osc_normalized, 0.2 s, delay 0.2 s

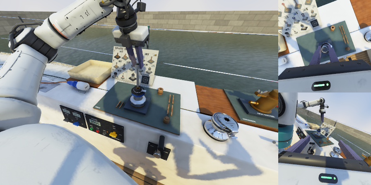R 258 -301 275, 49 87 -7, 86 -46 21, 128. L 509 291 303, 36 2 -93, 5 -100 0, 29. Base. Head 33 40. Camera 141 46 495, 64 41 -65, 54 -84 0

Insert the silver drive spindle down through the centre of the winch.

[0.000, 0.000, 0.000, 0.000, 0.000, 0.000, -1.00, -0.003, -0.003, -0.052, 0.000, 0.000, 0.000, 0.62, 0.000, 0.000, 0.000, 0.000, 0.000]
